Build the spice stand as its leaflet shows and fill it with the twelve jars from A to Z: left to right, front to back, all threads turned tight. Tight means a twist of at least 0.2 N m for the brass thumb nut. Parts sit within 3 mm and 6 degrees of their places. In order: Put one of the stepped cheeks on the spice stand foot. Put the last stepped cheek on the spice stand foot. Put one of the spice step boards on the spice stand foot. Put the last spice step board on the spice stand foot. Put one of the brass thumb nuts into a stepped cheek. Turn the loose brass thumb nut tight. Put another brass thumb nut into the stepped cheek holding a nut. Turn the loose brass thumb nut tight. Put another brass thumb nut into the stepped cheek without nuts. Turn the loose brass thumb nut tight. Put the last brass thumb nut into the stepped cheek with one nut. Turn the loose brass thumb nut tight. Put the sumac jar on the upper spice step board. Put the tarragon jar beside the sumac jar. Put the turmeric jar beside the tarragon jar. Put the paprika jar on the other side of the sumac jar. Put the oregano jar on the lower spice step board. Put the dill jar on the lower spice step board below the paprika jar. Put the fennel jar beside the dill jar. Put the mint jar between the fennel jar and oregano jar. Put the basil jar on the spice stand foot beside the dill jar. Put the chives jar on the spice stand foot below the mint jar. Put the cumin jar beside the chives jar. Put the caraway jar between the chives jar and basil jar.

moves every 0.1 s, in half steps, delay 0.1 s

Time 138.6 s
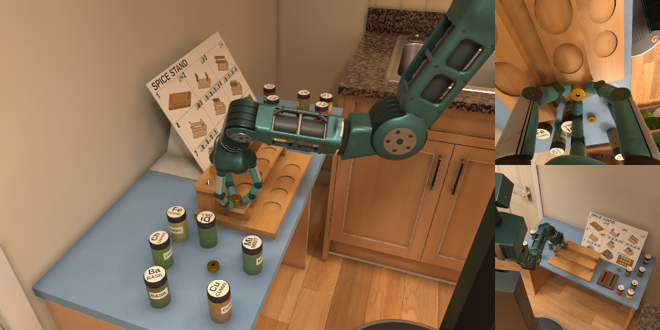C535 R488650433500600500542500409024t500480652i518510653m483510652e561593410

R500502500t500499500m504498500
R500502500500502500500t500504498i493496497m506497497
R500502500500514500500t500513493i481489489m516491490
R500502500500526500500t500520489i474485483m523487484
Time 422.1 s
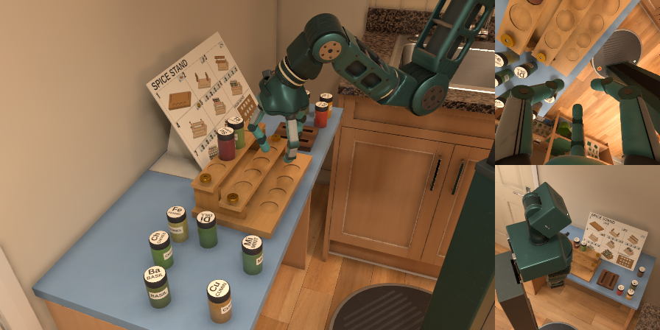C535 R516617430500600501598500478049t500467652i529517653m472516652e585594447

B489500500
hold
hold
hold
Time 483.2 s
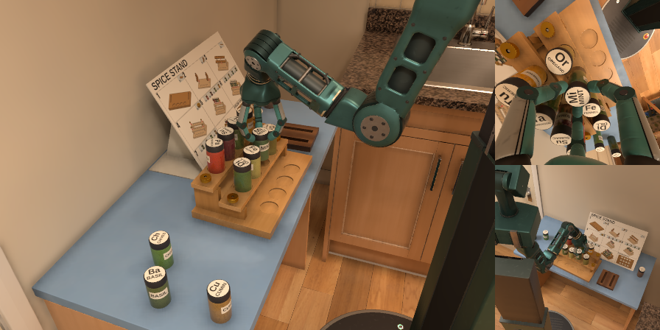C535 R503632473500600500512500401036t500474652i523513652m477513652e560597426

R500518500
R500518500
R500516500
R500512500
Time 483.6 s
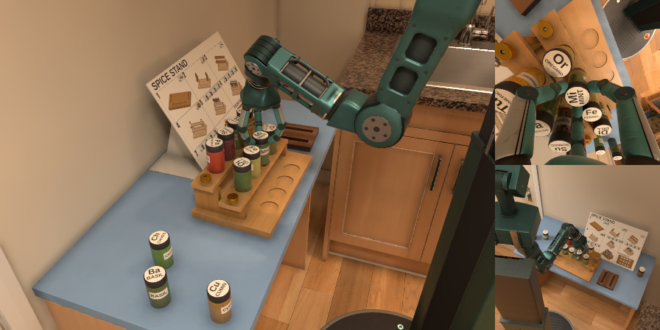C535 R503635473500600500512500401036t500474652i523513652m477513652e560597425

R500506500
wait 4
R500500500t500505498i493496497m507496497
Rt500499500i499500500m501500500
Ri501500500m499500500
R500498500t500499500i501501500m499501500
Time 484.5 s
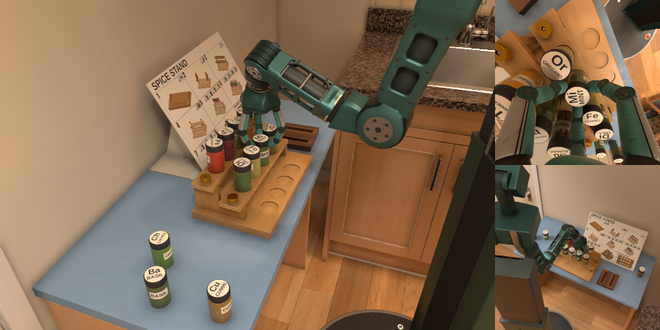C535 R503637473500600500512500401039t500472652i524514653m476514652e561597425

R500488500t500498500i502501500m498501500
R500474500t500497500i502501500m498501500
R500456500t500497500i503502500m497502500
R500446498m498501500
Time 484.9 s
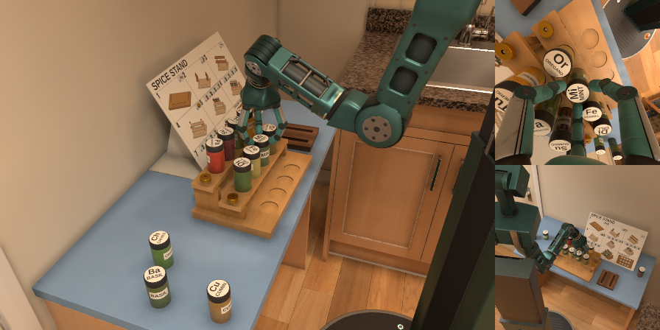C535 R503633473500600500512500401044t500470652i526515653m474515652e560597425

R497452484500498500500t500498500
R493466465500494498500
R488484437500488498500
R482498413500484500500
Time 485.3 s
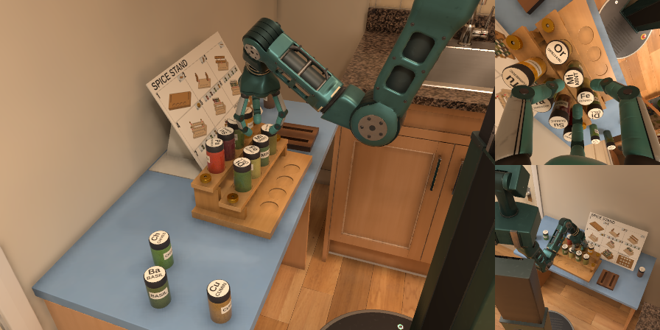C535 R501624467500600501517501401048t500467652i528516653m472516652e558597425

R481510399500480500500m499500500
R478514394498480500500
R478516394498480500500
R476516396498480500500
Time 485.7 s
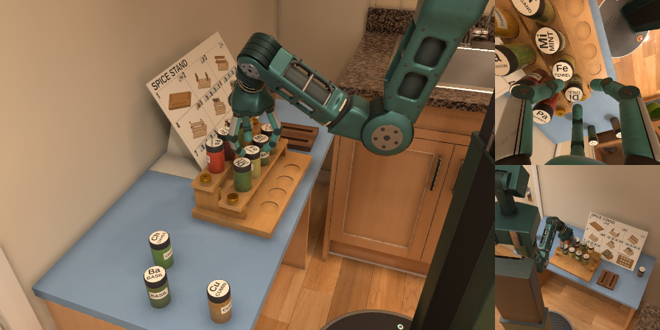C535 R497627445500600501530501405048t500467652i528516653m472516652e561598419

R472518396498480500500
R468518396498480500500
R460518397498480500500
R455518402498480500500
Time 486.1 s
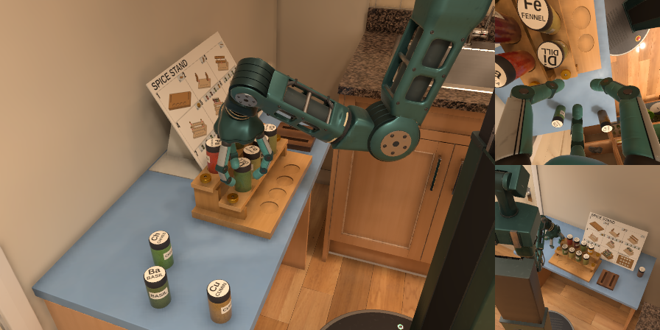C535 R490630424500600501543501410048t500467652i528516653m472516652e558597414

R447518406498480500500
R442516411498480500500
R432516414498480500500
R428516418498480500500
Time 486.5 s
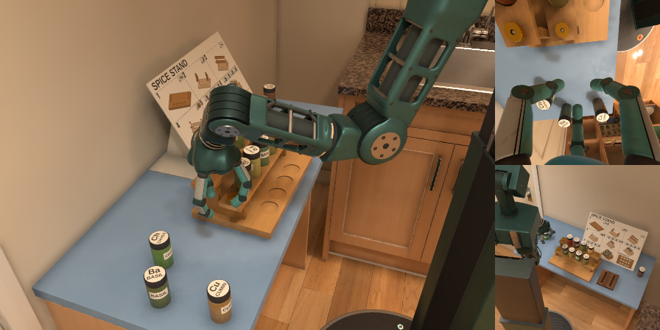C535 R478634406501600501556500417048t500467652i528516653m472516652e548594408

R426516420498480500500
R427516422498480502500
R431516426498482502500
R435516432498482502500
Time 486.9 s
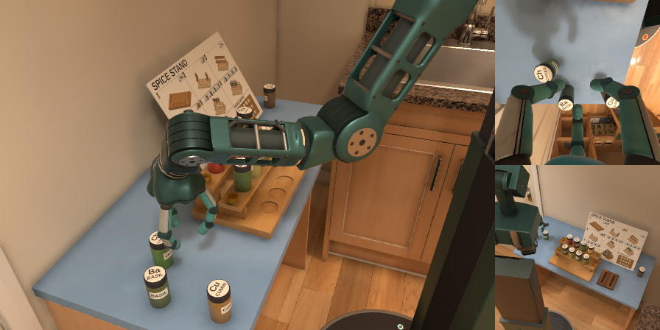C535 R462638390501600500567500426048t500467652i528516653m472516652e535586400

R447516443500486502500
R458516456500488502500
R473516472
R485514485498496502500
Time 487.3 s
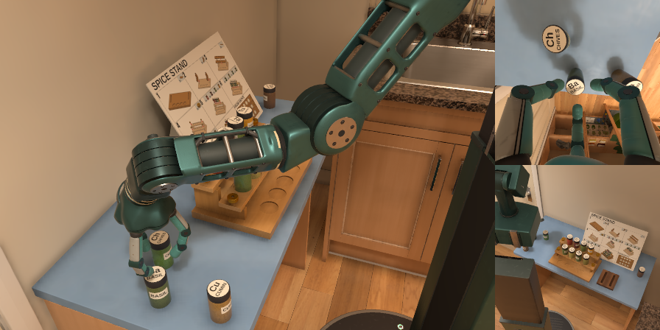C535 R453641380501600501573500431048t500467652i528516653m472516652e526579394

hold
R498502500
hold
hold
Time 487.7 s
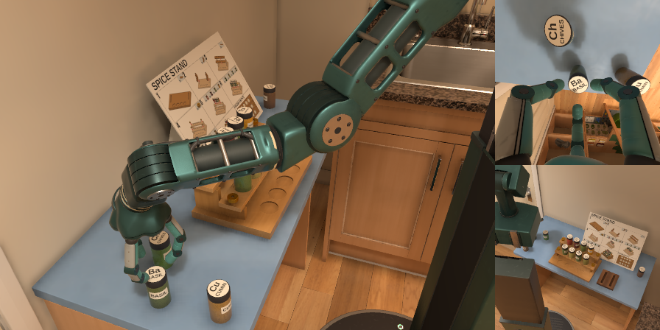C535 R452642380500600500573500432048t500467652i528516653m472516652e526578393

hold
R500510500
R502522500
R502534500
R502540500
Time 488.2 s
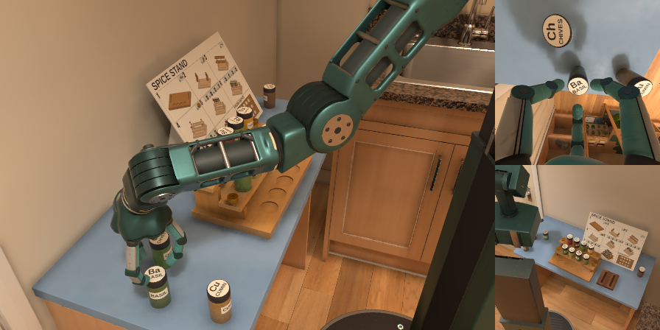C535 R453645380500600500573500432048t500467652i528516653m472516652e526578393

R500536500
R500524500500500500500
R500512500
hold
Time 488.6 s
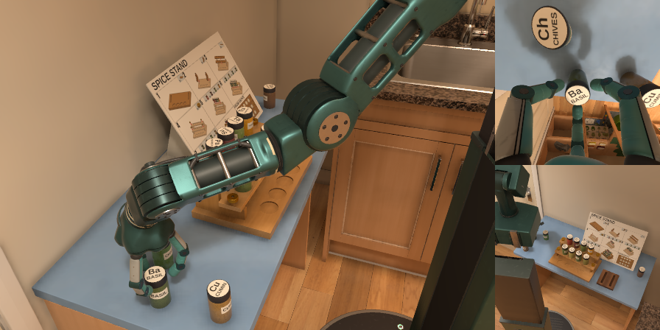C535 R453651380500600500573500432048t500467652i528516653m472516652e524577393

hold
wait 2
Rt500505500i495497500m504498500
R498500500
Rt500505500i495497500m504498500
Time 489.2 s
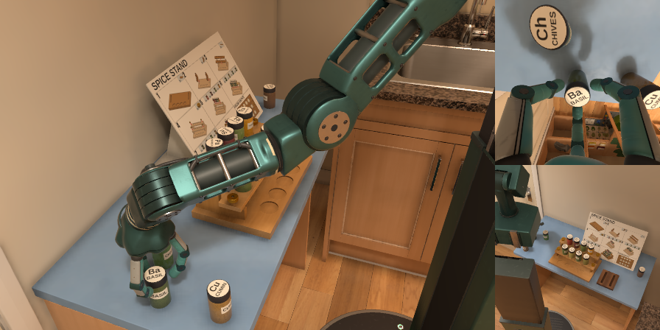C535 R453652380500600500573500432047t500468652i527516653m472516652e524577393

Rt500505500i495497500m504498500
Rt500505500i499500499m501499500
R500498500t500502499i495497498m504498499
R500488500t500506497i489494495m510495496
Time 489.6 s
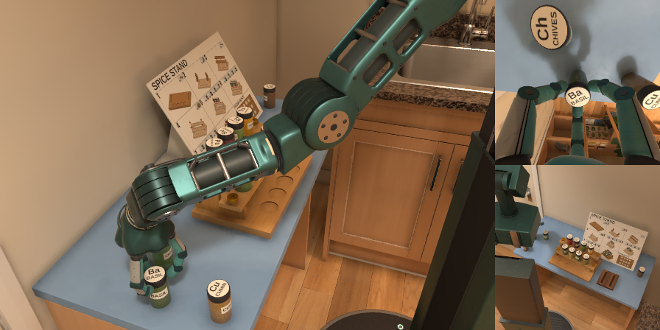C535 R453652380500600500573500432039t500474653i524514653m475515653e524576393

R500478500t500508496i486492494m513492494
R506470503500502500500t500507498i489494496m510494496
R515470509500504500500t500506498
R536476519500508500500t500507497i489494495m511494495
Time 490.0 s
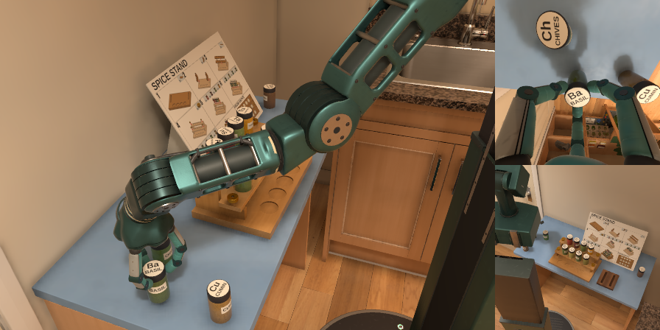C535 R454646380500600500572500431037t500474652i523513652m476514652e527579394

R555482531500514500500t500509497i487493495m513493495
R578490543500520498500t500510496i486492494m514492494
R591490552500524498500
R598492559500526498500
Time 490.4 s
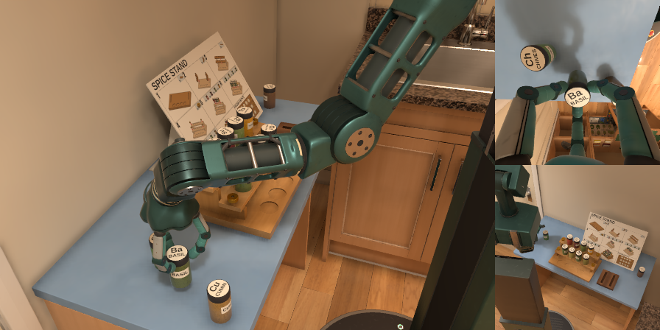C535 R468643388500600500563500422036t500474652i523513652m476514652e540589400

R596492563500528500500
R591494570502528498500
R585494577502528498500
R574494586502528498500
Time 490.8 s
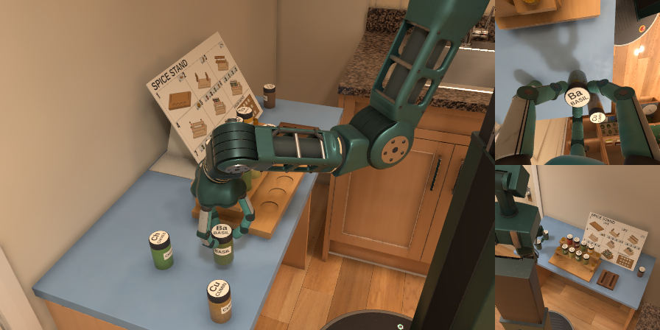C535 R485642400500600500549500413036t500474652i523513652m476514652e553595406

R565494594500528498500
R553494602500528498500
R546494604502526500500
R540496603502526500500
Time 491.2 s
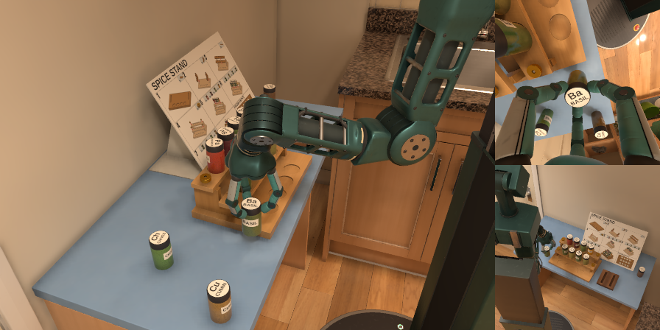C535 R498641419500600499531499405036t500474652i523513652m476514652e566599413

R535496593502524500500
R527500578502518500500
R522504560502514500500
R514508539502510498500
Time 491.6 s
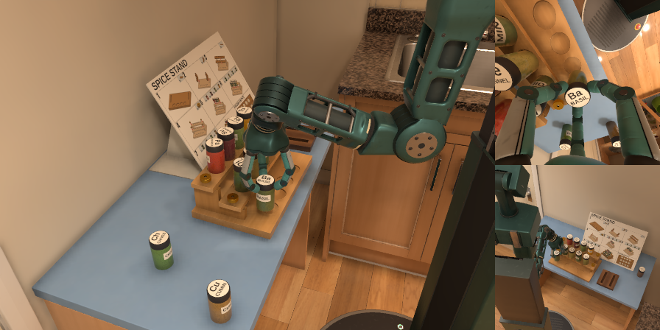C535 R506641438500600499515499401036t500474652i523513652m476514652e573599416

R506510522502506500500
R501506510
hold
R500500500
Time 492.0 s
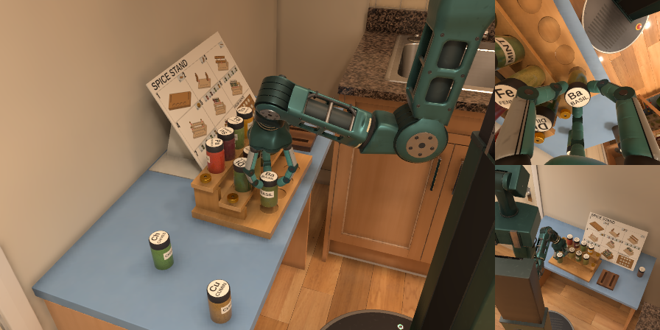C535 R507642441500600500512500401036t500474652i523513652m476514652e573599416

hold
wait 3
R500506500
R502512500i486493494
R502518502498500500500i485493494
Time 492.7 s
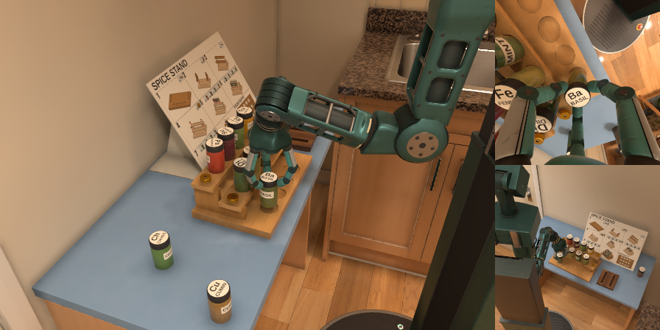C535 R507643441500600500513500401036t500474652i523513652m476514652e574599416

R502520502i485493494
R502516500i485493494
R502512500i486493494
R500506500i486493494
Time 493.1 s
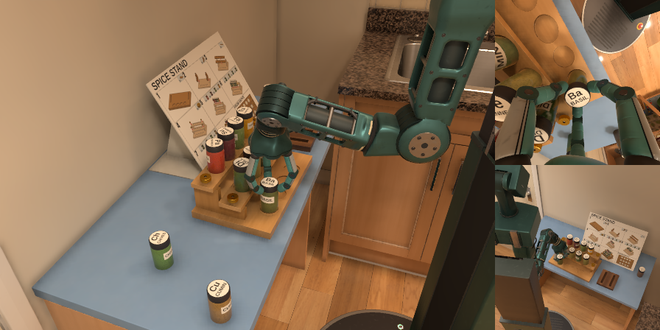C535 R508647441500600499513499401036t500474652i522513652m476514652e575599416

Ri485493494
Ri485493494
R500500500i485494494
Ri485494494
Ri485494494
Ri485494494m515493494
Ri485494494m515493494
Rt500507498i489495496m511494496
Rt500502499i496498499m504498499
Rt500499500i501500500m499500500
Rt500499500i501501500m499501500
R500498500t500498500i502501500m499501500
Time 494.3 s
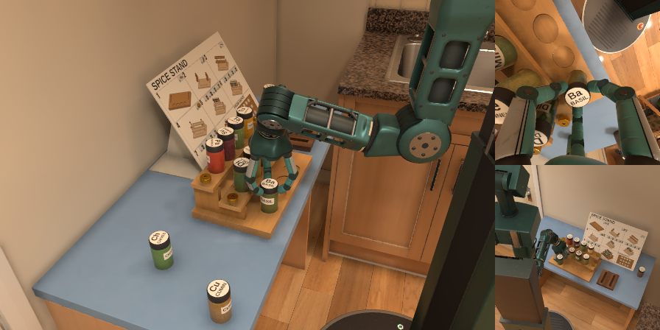C535 R508647441500600499513499401039t500473652i524514653m475515653e575599416

R500488500t500498500i502501500m498501500
R500476500t500496500i503502500m497502500
R500458500t500497500
R498448498i503502500m499501500
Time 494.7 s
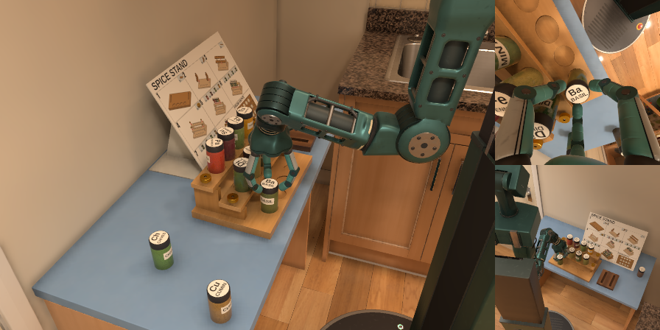C535 R508643441500600499513500401046t500469652i527515653m472516653e574599416

R493450487500498500500t500499500
R484462473500494500500t500499500
R469478451500488500500
R455492430500484498500
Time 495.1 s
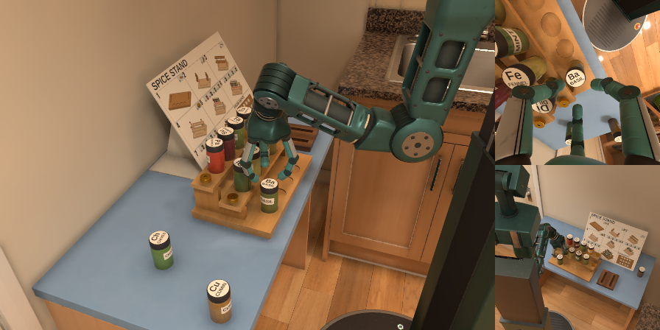C535 R504634436499600500517500401049t500468652i529516653m471517653e570599416

R446500417500480498500
R440506413500478500500
R434510416500478500500
R427510422498478500500
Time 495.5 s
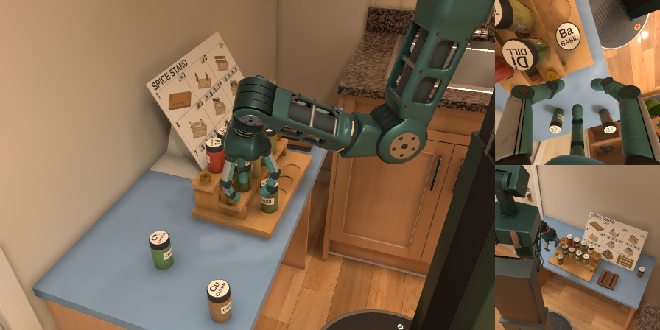C535 R492635419500600501531501405049t500468652i529517653m471517653e559597413

R418510435498476500500
R409510448498476500500
R402510461498478502500
R399508469498478502500
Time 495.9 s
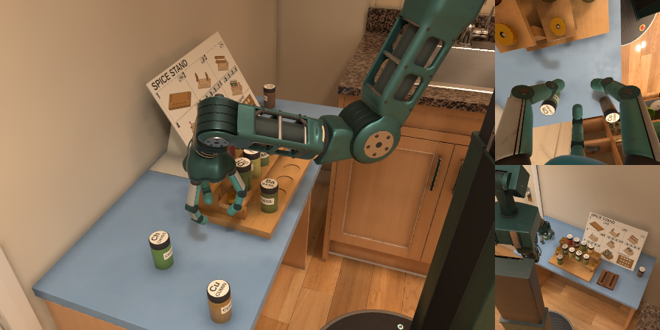C535 R476637409501600500545500410049t500468652i529517653m471517653e548594409

R403508477500480502500
R412510484500482502500
R427512489500486502500
R443512491500488502500
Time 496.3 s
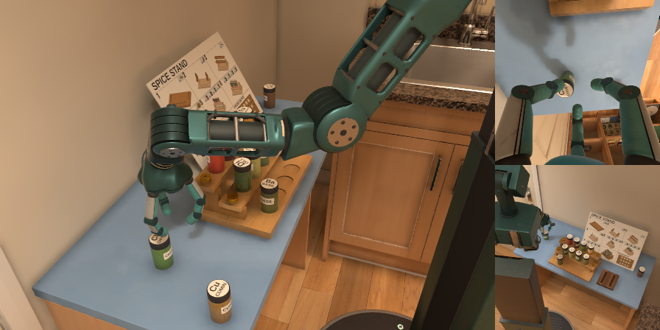C535 R457639404501600500556500417049t500468652i529517653m471517653e532586405

R463512495500492502500
R480512498
R494508501
R498502500
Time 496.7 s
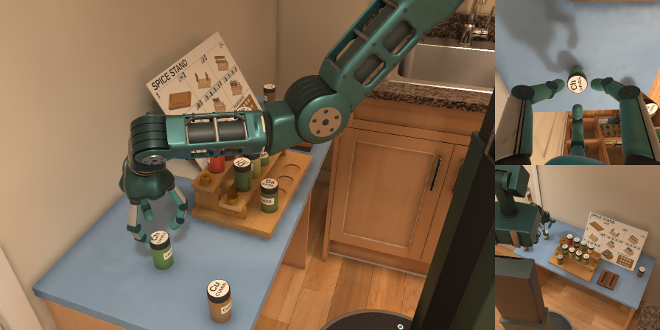C535 R450642403500600500560500420049t500468652i529517653m471517653e525580404

hold
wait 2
R500510502
R502522502
R502536502
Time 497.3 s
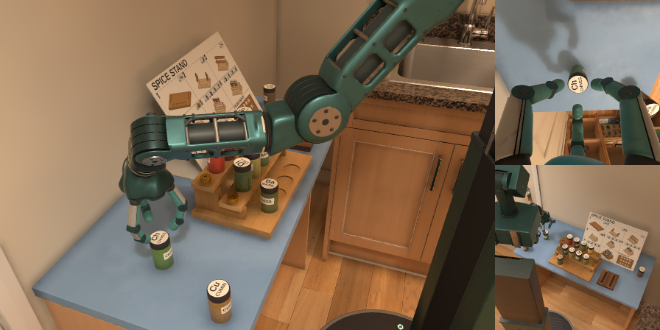C535 R450643403500600500560500420049t500468652i529517653m471517653e525580404

R502542500
R500536500
R500524500
hold
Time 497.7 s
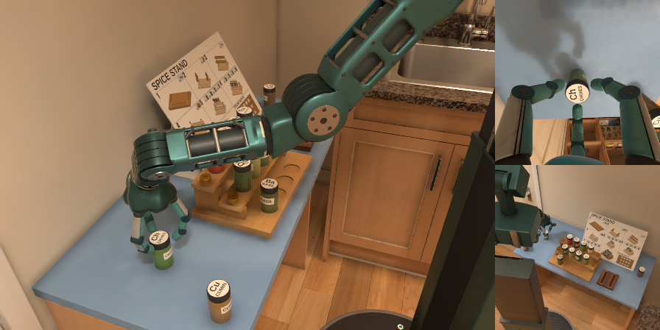C535 R450651403500600500560500420049t500468652i529517653m471517653e523579403

R500502500
hold
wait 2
R500500500500498500500t500504501i495497500m505497500
hold
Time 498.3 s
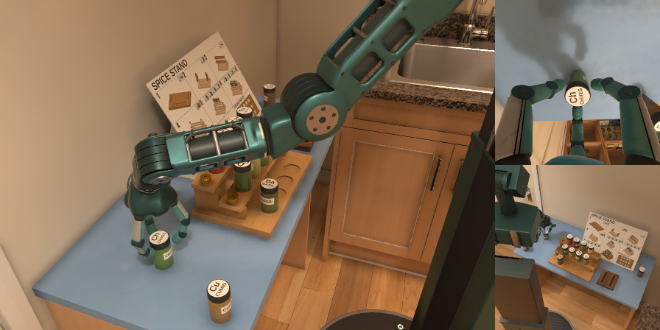C535 R450652403500600500560500420049t500468652i529517653m471516653e524579403

Rt500505500i495497500m505497500
Rt500506500i495497500m505497500
Rt500506500i499499500m501500500
R500498500t500503499i495497498m504498498
R500490500t500507496i490494495m510494495
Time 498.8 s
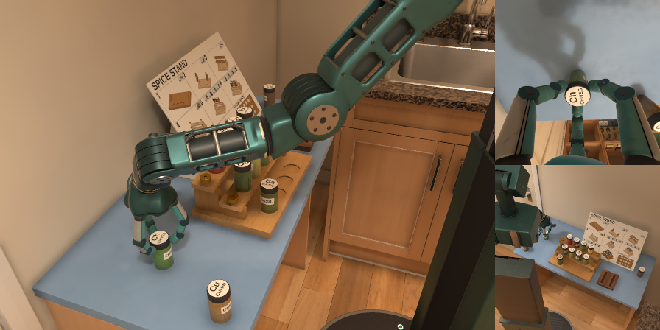C535 R450651403500600500561500421039t500473654i524514654m475514653e524579403

R500478500t500511495i485491493m516491493
R502460500
R508450503500502500500t500511496
R528446516500504500500
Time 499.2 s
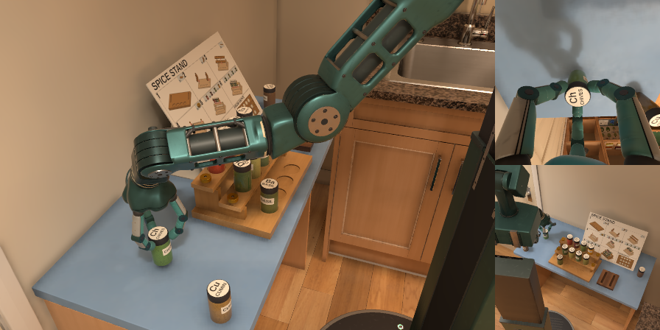C535 R450646403500600500561500421036t500474652i523513652m477513652e526581404

R551450527500506498500
R576458539500508498500
R589464546500510500500
R597468551500510500500
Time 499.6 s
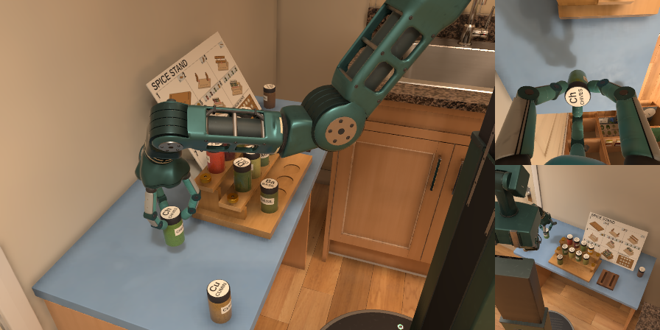C535 R459637408500600500558500418036t500474652i523513652m477513652e534587407

R597470551500510498500
R595472552500510498500
R593474554500510498500
R594476558500512498500
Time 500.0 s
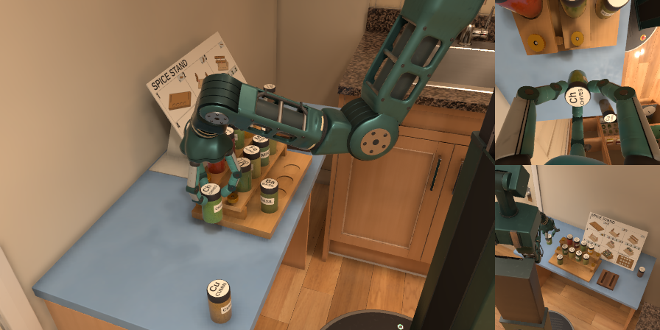C535 R482630419499600500551500414036t500474652i523513652m477513652e554596413

R592476562502514498500
R587476568502516498500
R581480575500516498500
R572484582500520498500
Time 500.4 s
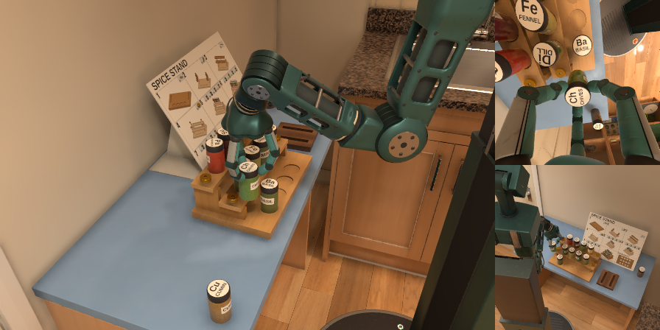C535 R500625432499600500542500409036t500474652i523513652m477513652e567599416

R563490591502522498500
R549496598502524498500
R538502603502526498500
R529512598502526500500
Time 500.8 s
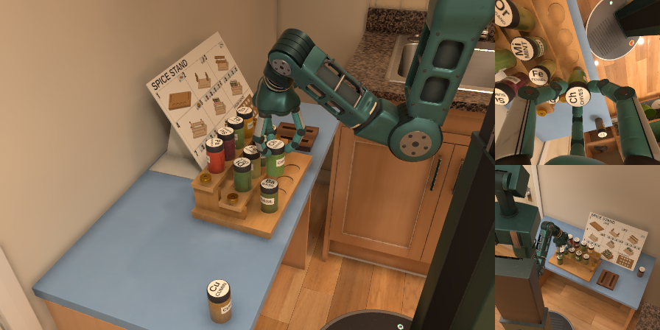C535 R513623450500600499527499404036t500474652i523513652m477513652e572599418

R526524586502522500500
R518544561502516500500
R509558537502510500500i485493494m515492494
R503566516i485493494m515492494
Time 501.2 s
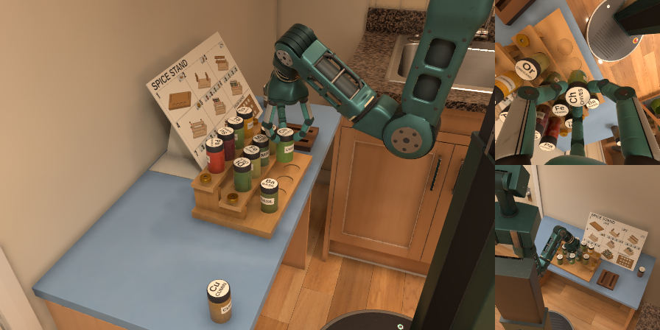C535 R518630465500600499514499401036t500474652i523513652m477513652e573599419

R502562504i485493494m515492494
R500548500i485493494m515492494
R500530500i485493494m515492494
R500514500i485493494m515492494
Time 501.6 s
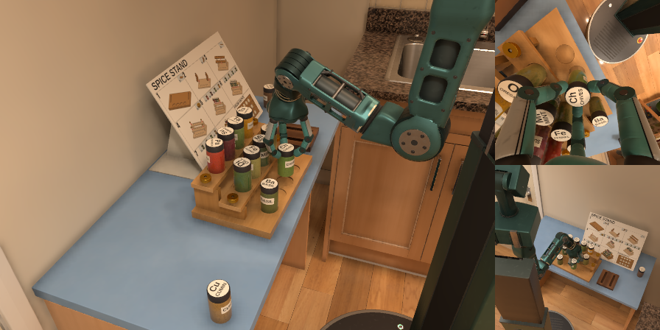C535 R518641467500600500513500401036t500474652i523513652m477513652e576599417

Ri485493494m515492494
Ri485493494m515492494
Ri485493494m515492494
Ri485493494m515492494
Ri485493494m515492494
Ri485493494m515492494
Ri485493494m515492494
Ri485493494m515492494
Ri485493494m515492494
R500500500i485494494m515493494
R500506500i485494494m515493494
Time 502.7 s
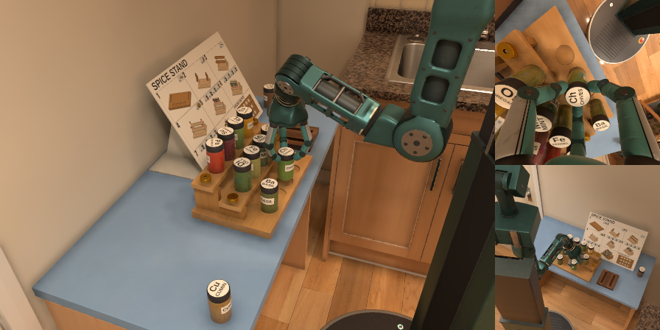C535 R518642467500600500513500401036t500474652i523513652m477513652e576599417

R500512502498500500500i485494494m515493494
R500518502i485494494m515493494
R498518502i485494494m515493494
R500516500i485494494m515493494
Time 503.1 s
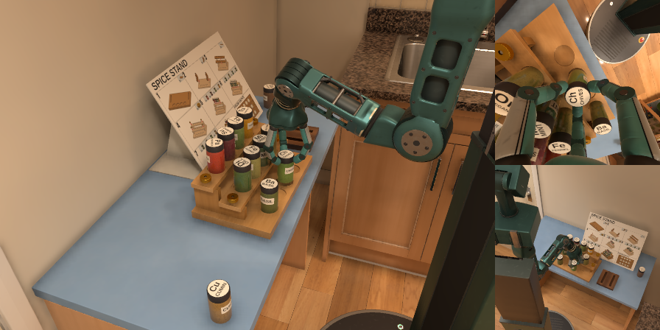C535 R518646467500600499513499401036t500474652i523513652m477513652e576599417

R500512500i485494494m515493494
Ri485494494m515493494
Ri485494494m515493494
Ri485494494m515493494
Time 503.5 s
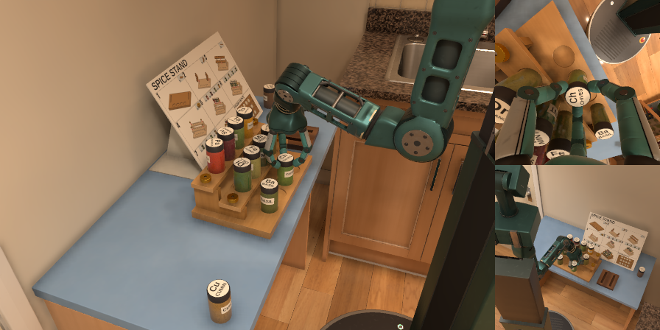C535 R518647467500600499513499401036t500474652i523513652m477513652e576599417

R500500500i485494494m515493494
Ri485494494m515493494
Ri485494494m515493494
Ri485494494m515493494
Ri485494494m515493494
Rt500508497i488496496m512494496
Rt500503499i496498499m504498499
Rt500499500i501500500m499500500
Rt500499500i501501500
R500498500t500498500i502501500m499501500
R500488500t500498500i502501500m498501500
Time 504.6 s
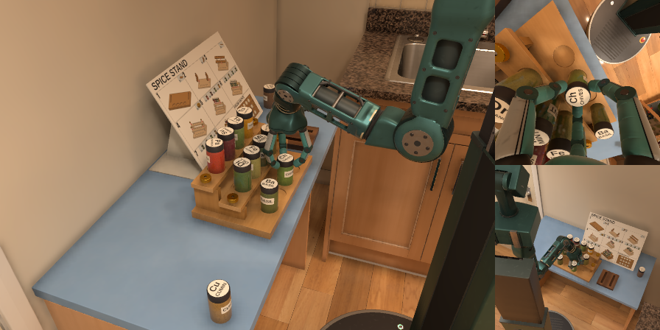C535 R518647467500600499513499401041t500472653i525514653m475515653e576599417

R500476500t500495500i504502500m496502500
R500466500
R500464496
R492470481500498498500
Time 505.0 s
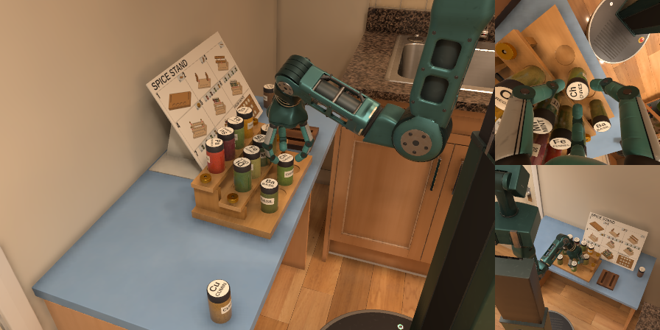C535 R518641467500600499513499401049t500467653i528516653m471516653e576599417

R486480459500494498500
R476490434500488500500
R470496414500486500500
R467498401500484500500
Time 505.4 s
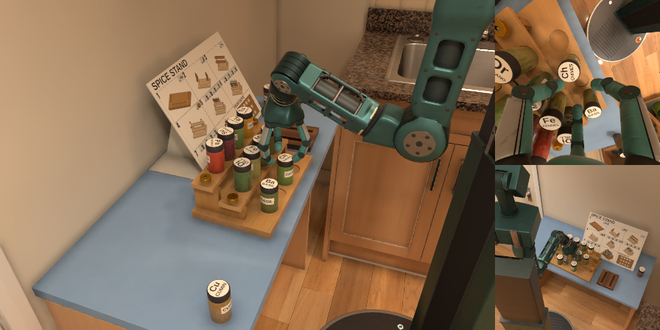C535 R514638457500600500518500402050t500467653i529517653m471517653e576599417

R464500397498484500500
R462502395498484500500
R460502395498484500500
R462502397498484500500
